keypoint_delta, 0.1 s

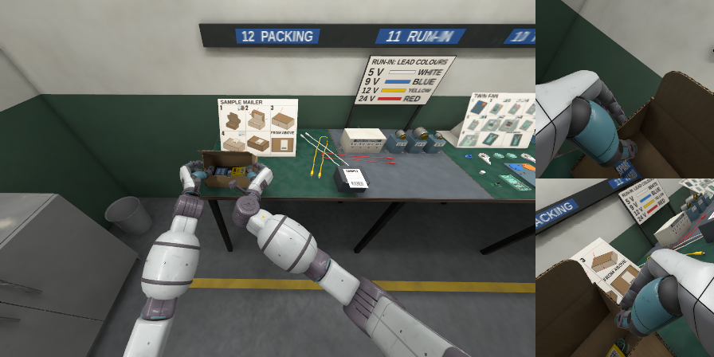R -62 537 590, -38 28 88, 89 -17 43, 0, tips 22 46 154, 24 68 156, 9 56 79. L -278 542 601, 40 30 87, 87 15 -46, 15, tips 22 -34 153, 23 -84 153, 9 -55 86. Base. Head 0 46. Camera 647, 0 72 70, 100 0 0

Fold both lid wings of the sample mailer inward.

R499501502498503497497504497t502519494i504480493m500500500 L499501501512502493490498505t500509500i499490501m500500504 B500500500
